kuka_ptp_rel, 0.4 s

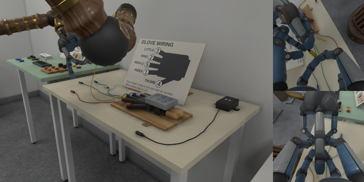R joints 15 35 -58 86 72 -78 76, 606 205 206, -20 73 -65, 80 -27 -54, 34, tips 0 -27 179, 26 0 179, 0 26 179, -26 0 179. L joints 86 40 -93 106 75 -78 31, 596 249 163, 17 -64 -75, -97 -26 0, 0, tips 0 8 163, 123 0 173, 0 -8 163, -123 0 173. Torso joints 503. Base. Camera 89 -667 373, 65 69 -33, 73 -69 0

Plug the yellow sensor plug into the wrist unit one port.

R: PTP_REL {A1 -1.77, A2 -0.25, A3 -0.20, A4 -1.90, A5 -0.44, A6 2.00, A7 -0.58}
R: GRIP(17.7)
R: SET_thumb({thumb_x 0.0, thumb_y 6.0, thumb_z 0.0})
R: SET_index({index_x -6.8, index_y 0.0, index_z 0.2})
R: SET_middle({middle_x 0.0, middle_y -6.6, middle_z 0.2})
R: SET_ring({ring_x 6.6, ring_y 0.0, ring_z 0.2})
L: PTP_REL {A1 0.06, A2 -0.02, A3 -0.05, A4 0.06, A5 -0.04, A6 -0.01, A7 0.02}
L: SET_ring({ring_x -1.6, ring_y 0.0, ring_z -1.5})
